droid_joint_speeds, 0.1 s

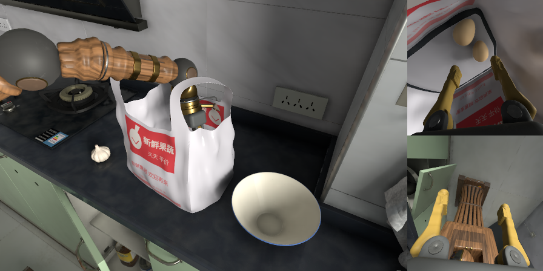R joints 119 5 81 83 118 87 -105, 428 46 177, 0 0 -100, 0 -100 0, 100. L joints 124 18 -57 72 60 -72 -5, 469 575 89, 25 -19 -95, 90 -31 29, 62. Torso joints 273. Camera 743 150 560, -39 67 -63, 87 50 0

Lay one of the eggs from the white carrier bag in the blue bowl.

[-0.01, 0.00, 0.00, -0.02, 0.00, 0.00, -0.02, 0.00, -0.36, -0.24, 0.02, -0.22, -0.07, 0.15, 0.40, 0.38, 0.000]
